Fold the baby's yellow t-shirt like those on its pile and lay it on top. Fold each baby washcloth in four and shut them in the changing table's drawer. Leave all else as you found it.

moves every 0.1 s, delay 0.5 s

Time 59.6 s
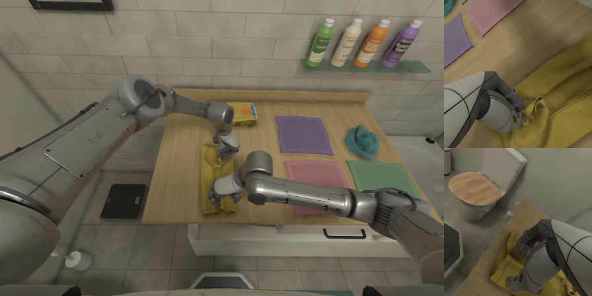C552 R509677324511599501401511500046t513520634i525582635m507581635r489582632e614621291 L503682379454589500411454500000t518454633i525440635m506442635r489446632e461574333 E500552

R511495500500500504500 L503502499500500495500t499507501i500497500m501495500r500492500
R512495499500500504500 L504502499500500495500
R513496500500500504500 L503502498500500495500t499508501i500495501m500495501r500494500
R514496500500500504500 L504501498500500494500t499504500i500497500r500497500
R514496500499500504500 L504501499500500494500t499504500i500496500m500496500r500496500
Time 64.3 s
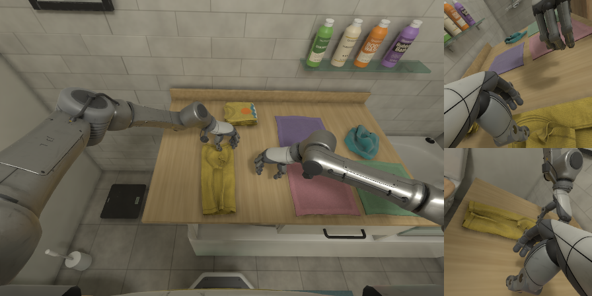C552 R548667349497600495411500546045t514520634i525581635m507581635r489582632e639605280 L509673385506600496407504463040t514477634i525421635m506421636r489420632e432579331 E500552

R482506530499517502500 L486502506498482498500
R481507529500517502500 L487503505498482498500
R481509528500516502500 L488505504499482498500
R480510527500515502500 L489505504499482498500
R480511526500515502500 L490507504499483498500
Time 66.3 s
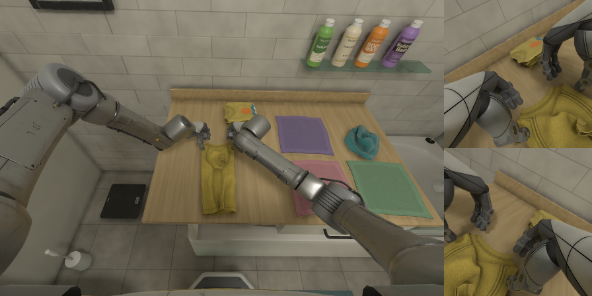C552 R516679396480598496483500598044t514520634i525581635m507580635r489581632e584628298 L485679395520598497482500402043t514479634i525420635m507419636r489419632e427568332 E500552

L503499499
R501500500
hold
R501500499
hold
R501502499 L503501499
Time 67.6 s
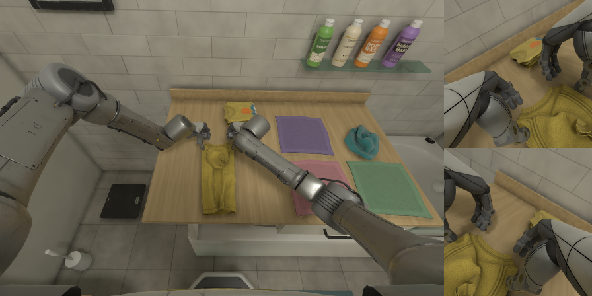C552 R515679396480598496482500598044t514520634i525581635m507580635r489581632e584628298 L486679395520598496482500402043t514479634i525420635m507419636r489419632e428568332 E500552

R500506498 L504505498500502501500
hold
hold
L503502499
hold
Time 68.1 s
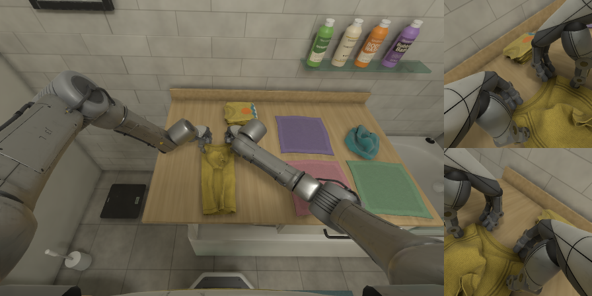C552 R514685395486599496475500597043t514521634i525581635m507580635r489581632e583628298 L487685394514599497476500403043t514479634i525420635m507419636r489419632e431572332 E500552

R501502498t500502500i500497500m500498500r500497500 L503502498r500502500
Rt500505499r500494500 L503502497t500494500i500503500m500502500r500506500
R502502497t501511498i499495499m500497499 L502502496t501489498i499506499m500503499r500505500
R502502497t501515497i499493499m500496499r500496500 L502502496t501485498i499508499m500505499
R502502497t501513498m500496499r500497500 L502502497t501487497i499507499m500505499r500503500
R502502497t500509498i500495499m500496499r500497500 L503501497t500491498i500505499r500503500
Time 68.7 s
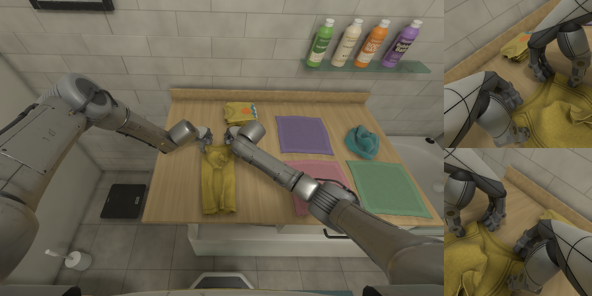C552 R514686395487599496474500597042t514522634i525580635m507580635r489581632e582628299 L487686394513599496474500403043t514479634i525420635m507420635r489420632e432573332 E500552

R502501496t499505499i500496499m500496499r500496500 L502501496t500494499i500504500m500504500r500504500
R502501496t499504500i500496500m500496500 Lt499496500i500503500m500504500r500503500
R502501497t499503500i500497500r500497500 L502500496t499497500i500503500m500504500r500503500
R502501497t499503499i500497500m500497500r500497500 L502500496t499496499i500504499m500504500r500504500
R502501497t499504499i500496500m500496500r500497500 L502500496t499496499i500504499m500504500r500504500
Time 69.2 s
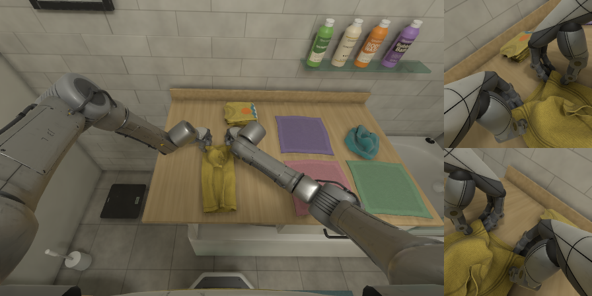C552 R514686394487599496474500597021t516536632i524572634m507575634r489574632e582628298 L487686393513599496474500403022t516464632i524428634m507425634r489426632e432573332 E500552

R502501497t499504500r500497500 L502501497t499497500
R502500497t499503500m500497500 L502501497t499497500i500502500m500503500r500502500
R502501496t499504499i500497499m500496499r500497500 L502500497t499497500i500502500m500503500r500502500
R502501497t499504499i500496499r500497500 L502500496t499497499i500503500m500503500r500503500
R502501497t499504499m500497499 L502501496t499497499i500504500m500504500r500503500
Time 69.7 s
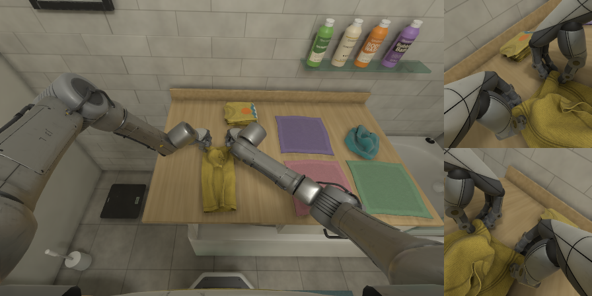C552 R514687392487599497474500597010t517542631i524567634m507570634r489568632e583629297 L486686392513599496474500403009t517458631i524434633m507431634r489432632e430573332 E500552

R502501497t499503499m500497500r500498500 L502501496t499496499m500504499r500503500
R502501496t499503499i500497499 Lt499496499i500504499
Rt499503499r500498500 L502501497t500495499m500503499r500502500
R502501498t499504499i499496499m499497499 Lt500495498i499504499m500504499
Rt499504499 Lt500495498
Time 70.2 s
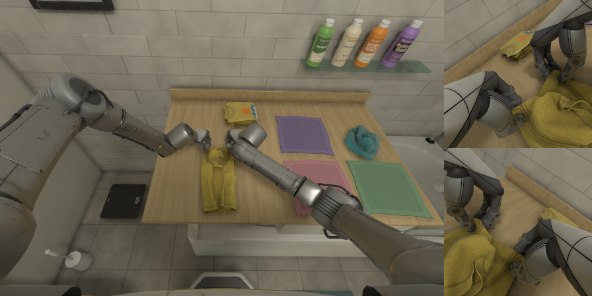C552 R515686391487599497474500597004t518545631i524564634m507566634r489564632e584630296 L486686391513599496474500403005t518456631i524436634m507433635r489435632e430573332 E500552

Rt499504499 Lt500495498r500501500
Rt499504499i500496499r500499500 Lt500494498
Rt499504499 Lt500494498
Rt499505499m500497500 Lt500494498
Rt500505499i499495499 Lt500494498
Rt500505498m500496499r500499500 Lt500494498
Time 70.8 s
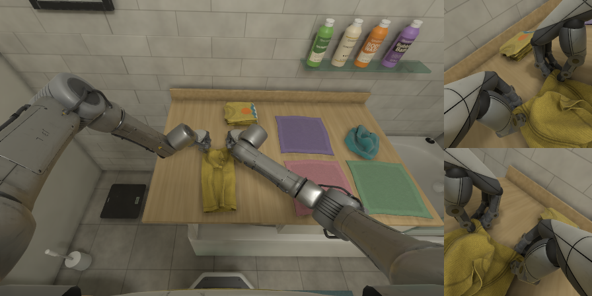C552 R515686390487599497474500597002t518546631i524563634m506564634r489561632e585630295 L486686390513599496474500403003t518456632i524438634m507435634r489439632e429573332 E500552

Rt500506498i499494499r500498500 Lt500494498r500501499
Rt500506498i499494498m500496499 Lt500494498
Rt500506498 Lt500494498i500505498
Rt500507498m500496499 Lt500494498
R502500499t500507497r500499500 L502499499t500494498
R501495498501500500500t500507497i499494498 L502494499501500500500t500494498i499504499
R501488497502500500500t500507497 L503487498502500500500t500494498
R501481495503500500500t500507498 L503479495503500500500t500494498
R502476492504500500500t500507498 L503475492504500500500t500494498m499504499e468491492
R502474488504500500500t500507498 L503474487505500500500t500494498e466490491
R502474484504500500500t500507497i500493498m500497499 L503473484505500500500t500494498i500505498r500501500
R501475479504500500500t500507497e498503496 L503474480504500500500t500493498
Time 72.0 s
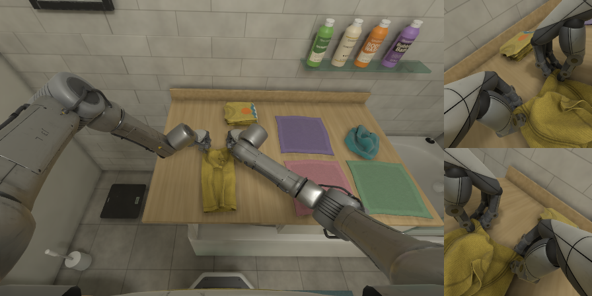C552 R515685390487599497474500597000t518546632i524562635m506562635r489558632e585630295 L486686389513599497474500403003t518456632i525438634m507436635r489440631e429572331 E500552

R502477476505500500500t500507497 L504476477504500500500t500493498e465493488
R502479473505500501500t500508498r500499500 L504478473505500500500t500493498e462500485
R502482470504500501500t500508498 L503481470505500499500t500493498e464501485
R502484468504500500500t500508498 L502484468504500499500t500493498e468499486
R502488466504500500500t500508497i498493498m500496499 L503487466504500500500t500493498i499505499m500504499
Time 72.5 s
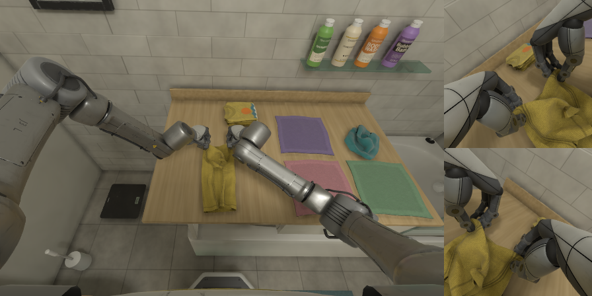C552 R515673386487599503474493596000t518546632i524562635m506562635r489558632e590632291 L486673385513599504474508404002t518456632i524438634m506437635r489440631e422563331 E500552

R503491465504500500500t500509497r499499500 L503490465504500500500t500493498r500501500
R503495463504500500500t500509496i499492497m500495498 L504494464504500500500t500492497i499506498e472506486
R503498463505500500500t500509496i499492497r500499500 L503498464505500500500t500492497i499507498m500505498r500502500e477511487
R502501463505500500500t500509496 L504501463505500500500t500492497e473520483
R502506464504499500500t500509496 L504505464504500500500t500492497e469530478
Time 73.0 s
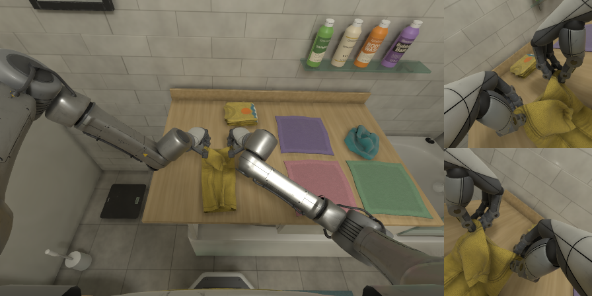C552 R515662373487598512474485595000t518546633i525562635m506562635r489557632e597636281 L487663372513598512474516405002t518456632i525438634m506437635r489441631e414560329 E500552

R502509465504499500500t500510497 L503508465504500500500t500491497e472528479
R502513467504500500500t500510497 L502512467505500500500t500491497e478525482
R502515469504500500500t500510497 L503515469505500500500t500491497e483524484
R503518472504500500500t500509496 L503518473505500500500t500491497e484525483
R503519477504500500500t500509496 L503518477504500500500t500491497e480526479
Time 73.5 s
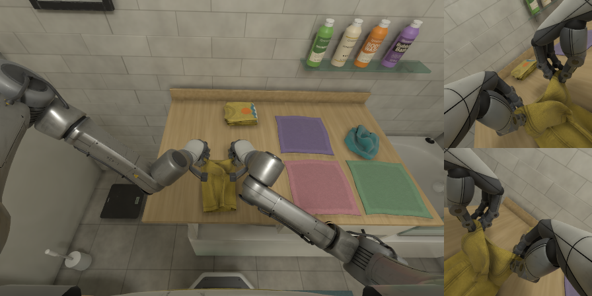C552 R516659355487597521474476594000t518546633i525561635m507561635r489556632e600641266 L487659355513597521474523406002t518456633i525439635m506437635r489442631e409565326 E500552

R502518482504500500500t500509496 L502517482503500500500t500491497e477525476
R501515487503500500500t500509497 L501515487503500500500t500491497e478518479
R501510492t500509497 L501509493t500491497
Rt500509497 Lt500491497
Rt500509496 Lt500491497
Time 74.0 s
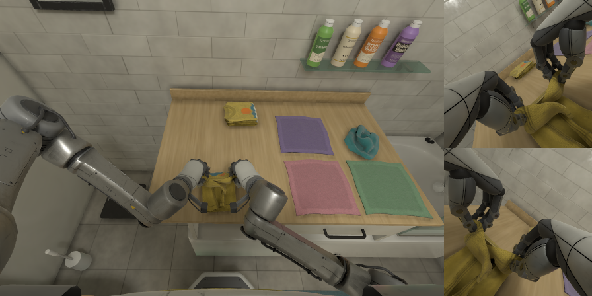C552 R516664339487595528474469592000t518546633i525561635m507561635r489556632e603644249 L488664339513595529474531409002t518456633i525439635m506437635r489443631e407581321 E500552

Rt500509496 Lt500491497
Rt500509496 Lt500491497
Rt500510497 Lt500491497
Rt500510497 Lt500491497
Rt500510497 L501501500t500491497
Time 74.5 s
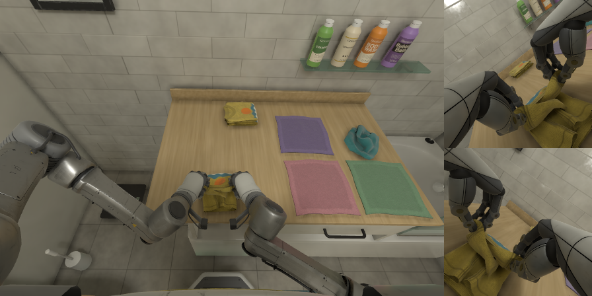C552 R516670334487594532474466590000t518546633i525561635m507561635r489556632e604645241 L488670334513594532474535410002t518456633i525438635m506437635r489443631e406591316 E500552

R502502500t500509496 Lt500491497
Rt500509496 Lt500491496m500505498r500501500
Rt500509496 Lt500491496
Rt500509497 Lt500491496
Rt500510497 Lt500491497
Rt500510497 Lt500491497
R502504498501500501500t500509496 L502503498t500491497
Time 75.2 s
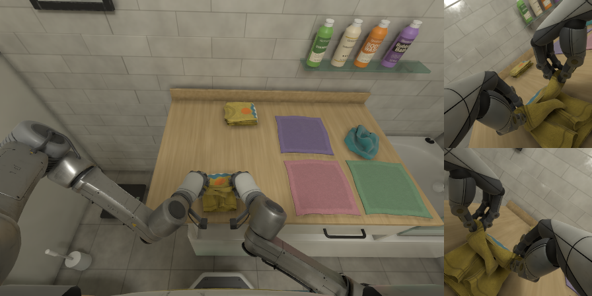C552 R516670334487594532474466590000t518546633i525561635m507561635r489556632e603645241 L488670334513594532474534410002t518456633i525438635m506437635r489443631e406591316 E500552

R502508497t500509496 L502508496501500500500t500490497
R503513496502500500500t500509496 L503512494502500500500t500490497
R503517495503500500500t500509497 L503515492503500500500t500491497
R503519494503500500500t500509497 L503518491503500500500t500491496e489509488
R503519493503500500500t500509497e484505495 L502518491503500500500t500491496i499507497e490509489
R503517494503500500500t500509496e484505497 L502517492503500500500t500491497e490507489
R503516495t500509496 L502515493503500500500t500490497i499507498e489506489
R502511497502500501500t500509496 L502511495t500490497e488502491
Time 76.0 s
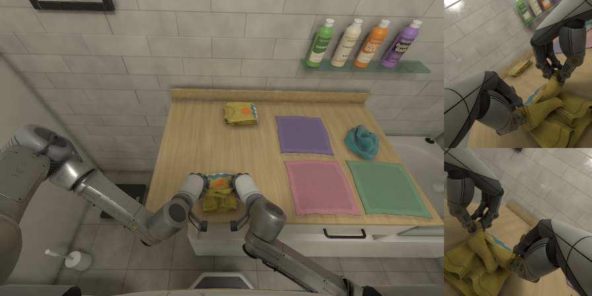C552 R517672333487593533474465590000t518546633i525561635m507561635r489556632e603645239 L488672333513593533474535410002t518456633i525438635m506437635r489443631e406594315 E500552

Rt500510497 Lt500490497
R501503499t500510497 Lt500490496
Rt500510497 Lt501490496m500506498
Rt500509496 Lt501490496i499508497
Rt500509496 Lt500490496
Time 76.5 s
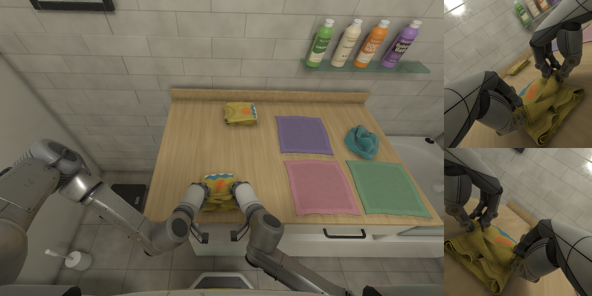C552 R517680331487592538474460588000t518546632i525561635m507561635r489556632e603645233 L488681329513592538474540412002t518456633i525439635m506437635r489443631e409602312 E500552

Rt500509496 Lt501490497
R502502499t500509497 Lt501490497
Rt500509497 Lt501490497
Rt500510497 Lt501489496r500501500
Rt500509497 Lt501489496
Rt500509496 Lt501489496
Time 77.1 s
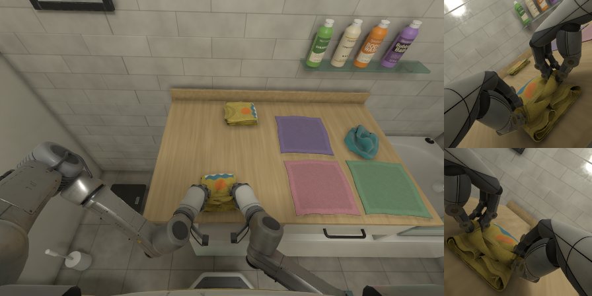C552 R517682331486591539474459587000t518546633i525561635m507561635r489556632e602645232 L489682329513591538474540412001t518456633i525439635m507438636r489443631e409603311 E500552

R502502500t500509496 Lt501490496
R502501500497500500500t500505498i499494498m500497499r500502500 L502500500498500500500t500494498i499505498m499504498r500498500
R502500501495500500500t499498501i500498500m500500499r500505500 L501499500495500500500t499500500i499501499m500502499r500495500
R502499501493500500500t498490502i500504500m500505500r500508500 L501499501494500500500t498508501i500495500m500496499r500491500
R503499501493501500500t499493501i500502500m500502500r500506500 L501499501493500500500t499506501i500498500m500499499r500494500
R503499501493500500500t498490501i500506500m500505501r500506500 L500498502493500500500t499509501i500495501m500496500r500493500
R502499501492500500500t500497500i500501500m500501500r500502500 L501498502492500500500t499503500i500498500m500499500r500497500
R501499502492500500500t499496500i500504500m500504500r500505500 L501498502492500500500t499505500i500495500m500495500r500495500e483479502
R501499501492500500500t500499500i500501500m500501500r500502500 L502498502492500500500t500501500i500499500m500499500r500499500
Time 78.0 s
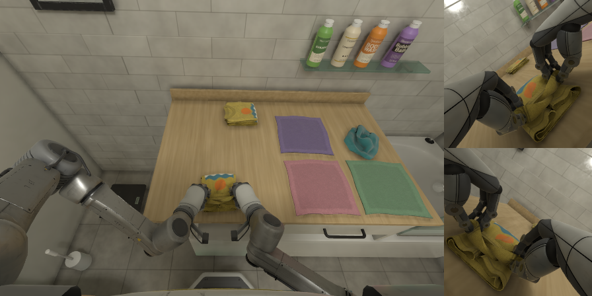C552 R517682331486593534474463589001t518544633i525561635m507561635r489559631e603645234 L488682329513593534474536411003t517457634i525438635m507438636r489441631e409602312 E500552

R501500502492500500500t499496500i500505500m500505500r500505500 L502499502492500500500t499503500i500496500m500496500r500496500
R501500502491500500500t500499500i500502500m500502500r500501500 L502499503492500500500i500499500m500498500r500498500
R501499502491500500500t499496500i500505500m500505500r500504500 L501499503492500500500t499505500i500495500m500495500r500495500
R501499502491500500500t500499500i500501500m500501500r500501500 L502498503492500500500t500501500i500499500m500499500r500499500
R501500503492500500500t499496500i500504500m500504500r500505500 L502499502491500500500t499504500i500496500m500496500r500496500
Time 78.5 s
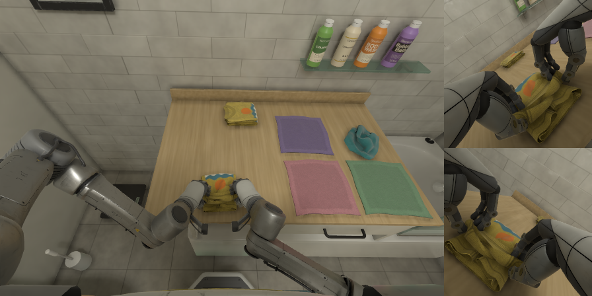C552 R518681331486597521474476593016t516534634i525566635m507566635r489567631e604644240 L488681329514597521474524407018t516467634i525432635m507432635r489432631e407596314 E500552

R501500503492500500500t500498500i500501500m500501500r500502500 L502499503492500501500t500501500i500499500m500499500r500499500
R501500503492500500500t499495500i500505500m500504500r500504500 L502499503492499501500t499505500i500495500m500495500r500495500e485481499
R501500503493500500500t500499500i500501500m500501500r500501500 L502499503493499500500t500501500i500499500m500499500r500499500
R501501503493500500500t499496500i500504500m500504500r500504500 L502500503493500500500t499504500i500496500m500496500r500496500
R501501502494500500500t499494500i500506500m500507500r500506500 L502500503494500500500t499506500i500494500m500494500r500494500
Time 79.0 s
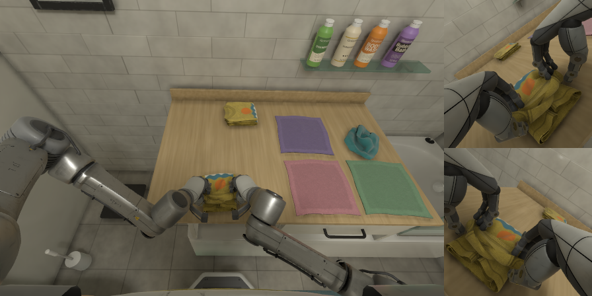C552 R518680332487599506474490596024t515531634i525571635m507571635r489571631e605643248 L488680330514599507474510404025t515470634i525429635m507429635r489428631e406589317 E500552

R501501501496500500500t498491500i500510500m500510500r500509500 L502499502496500500500t499509499i500490500m500491500r500491500
Rt499492500r500507500 L502500500i500493500m500493500r500493500
Lt499504500
R502501499r500502500
hold
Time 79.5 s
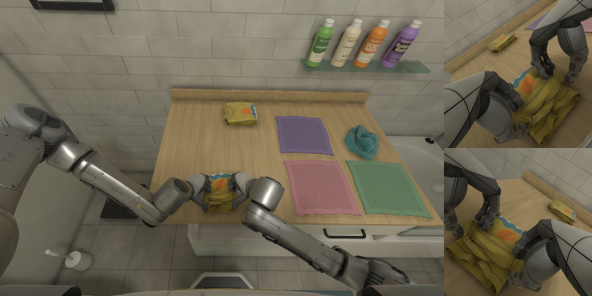C552 R517680333487599493474503596033t515526634i525575635m507575635r489576632e604643255 L488680331513599493474497404034t514475634i525424635m507424635r489423631e407583320 E500552

hold
hold
hold
R501501494498500500500 L502500495499500500500e483495492
R501501489497500500500t500501500r500499500 L502500490497500500500e483493493
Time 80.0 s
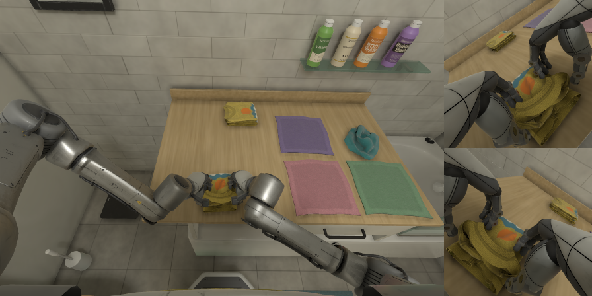C552 R517680333487599491474505596051t513517634i525584635m507584635r489585632e603643257 L488680331513599491474495404051t513483634i525416635m507416635r489415631e407581321 E500552

R502500486496500500500 L502499487496500500500
R502501486496500500500i500499500m500499500 L503499487496500500500t500499500i500501500m500501500r500501500
R501501486496500500500 L503500487496500500500
R501502486496500500500t500501500r500499500e486503507 L503501487496500500500t500498500
R501502487496500500500t500504499i500499500r500496500 L502501486496500500500t500496500i500501500r500504500
R502502487t500502500i500499500m500498500r500498500 L502501486t501491499i500504500m500502500r500505500
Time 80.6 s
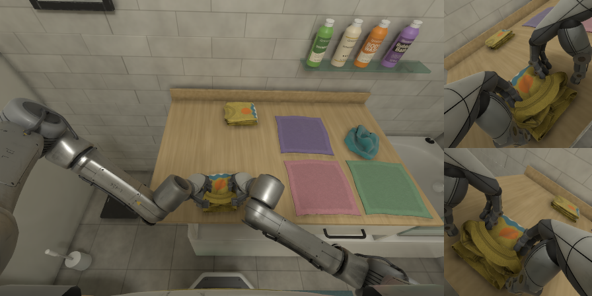C552 R517679330487598488474508596051t513517634i525584635m507584635r489585632e603643256 L488679329513598488474492404051t513483634i525416635m507416635r489415631e408580322 E500552

R501502486498500501500t500503500i500499500m500499500r500497500 L502501486498500500500t500499500i500501500m499500500r500502500
R501503486498500501500t500506500i500496500m500498500r500496500 L503501486498500500500t500496499i500503500m500502500r500503500e482498491
R501503487498500500500t500501500i500498500r500500499 L503502487t499503500i500501500m500502500r500499500e483498491
R501503488498500500500t500503500i500498500m500498500r500498500 L503503488498500500500t500501500m500501500
R501503489498500500500t500498500r500501500 L502503489m500502500r500499500
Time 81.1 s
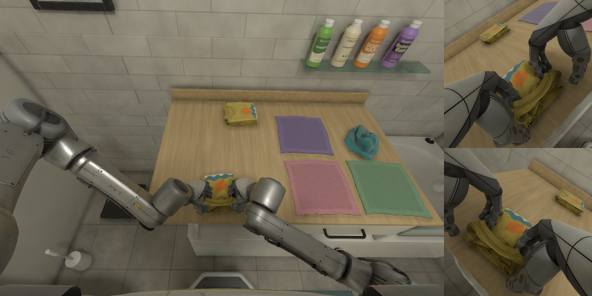C552 R517680324487598482474514596047t514520634i525583635m507583635r489582632e604643254 L489679322513597482474486405047t514480634i525417635m507416635r489418631e408581322 E500552

R501503489498500500500t500499500i500499500 L502502489498500500500i500501500r500501500
R501503490498500500500m500499500 L502502490498500500500t500498500m500501500r500503500
R501502490498500500500i500499500m500499500r500499500 L502502491t500494500i500504500m500501500r500505500
R502502492t500503500r500496500 L502501492499500500500t500500501i501500500m500500501r500501500
R502500493499500500500t501508499i500497500m500498500r500495500 L501498493499500500500t500496500i500503500m500502500r500503500
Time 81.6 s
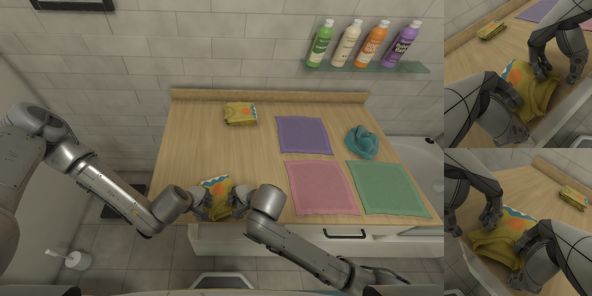C552 R517680317487597479474517595041t514524634i525580635m507580635r489579631e605643250 L489680315513597479474483405043t514478634i525420635m506419635r489419631e408582321 E500552

R503496494t500501500i500499500m500499500r500501500 L500494494t500502500i500499500m500501500r500498500
R503491495t500498500 L499490495t500502500r500498500e478487492
R503487496i500501500r500503500 L498488495e477484493
R503487497 L498487496
R502492498t500499500 L500492497
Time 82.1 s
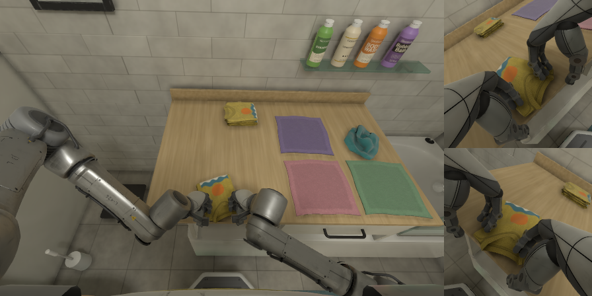C552 R517680313487596476474520595039t514524634i525579635m507579635r489578631e605643247 L489680311513596476474480406038t514476634i525422635m506420636r489423631e407585320 E500552

R502497499 L501497499
R502501499
hold
hold
hold
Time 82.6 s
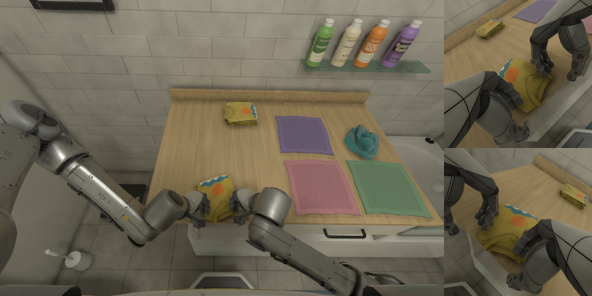C552 R518674311487596476474520594039t514523634i525578635m507578635r489579631e605643247 L488674308513596476474480406040t514477634i525421635m506421635r489421631e406581321 E500552

R500500502501497500500t500499500i500501500m500501500 L498499498502500501500r500499500
R499499505502493500500t500498500m500502500r500501500 L493498496504501501500t500501500i500499500m500499500
R499499507503491501500i500501500 L490498494505502502500
R499499507503490501500t500498500i500502500m500502500r500502500 L489498493506502502500t500501500i500499500r500499500e467501477
R499498507503489501500 L489498493506502502500e465501475
R498498508504488500500t500498500i500502500m500502500r500502500 L487498492507502502500t500501500i500499500m500499500r500499500e461502471
R498498509505487500500 L486498492508503502500e459504467
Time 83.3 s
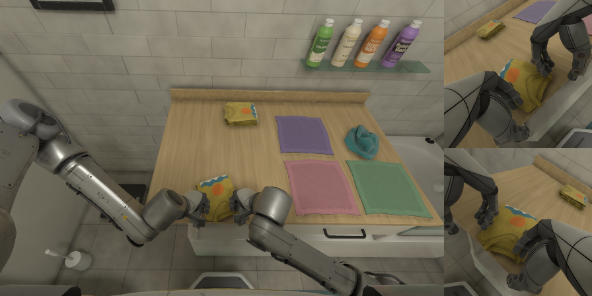C552 R518674311488596476473520594039t514523634i525579635m507578635r489579631e606643248 L487674308513596477474481405040t514477634i525421635m506421635r489421631e405580321 E500552

R497498509505486501500t500498500i500502500m500502500r500502500 L486499491508503502500t500501500i500499500r500499500e458506463
R497497510504485501500 L486499491508503503500t500501500i500499500m500499500r500499500e462503465
R497498511505484501500t500498500i500502500r500502500 L487500490509503503500t500501500i500499500e464502465
R496499511505484501500m500501500 L488500490510503503500t500502500i500499500m500499500r500499500e463503462
R496499511505483501500t500498500i500502500m500502500r500502500 L488501490510503503500e464503460
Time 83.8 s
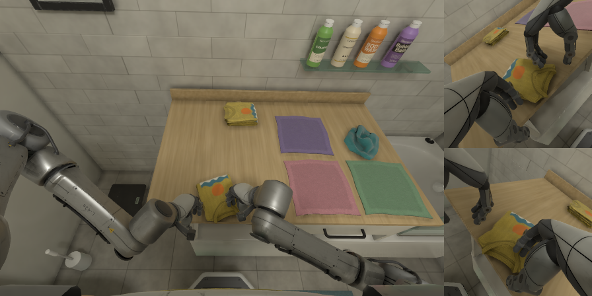C552 R516673315491598480456515588044t514521634i525581635m507581635r489582631e609640255 L480672305509599487471490405042t514478634i525420635m506420635r489419631e398584315 E500552

R495499511505482501500t500498500r500502500 L489501490510504503500t500502500i500498500m500498500r500498500e468498465
R496499512506482500500 L490501490510504503500i500499500m500499500r500499500e470496466
R495500512506482501500t500498500i500502500m500502500r500502500 L493501490511504502500t500502500i500498500m500498500r500498500e473496468
R495501512505482501500 L494502490511503501500t500501500m500499500e474497467
R494502512503481501500t500498500i500502500m500502500r500502500 L495503490511503500500t500502500i500498500m500498500r500498500
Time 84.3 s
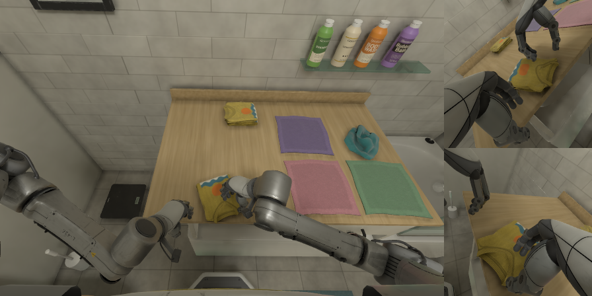C552 R514671321496599487433507574049t513518634i525584635m507583635r489584631e614635265 L472671301504600501465503406045t514480634i525419635m506418635r489418631e388592302 E500552

R492502513502480500500 L496503490510503498500t500501500m500499500
R490501515501480500500t500497500i500502500m500502500r500502500 L497504490510503497500t500502500i500498500m500498500r500498500e476490471
R489503515501481500500t500499500 L497506490510503497500i500499500m500499500r500499500e476492466
R489503514501481501500t500497500i500503500m500503500r500503500 L497507489510502497500t500502500i500499500m500499500r500498500
R490504513501481501500t500499500i500501500m500501500r500501500 L497507489510502497500i500499500m500499500r500499500
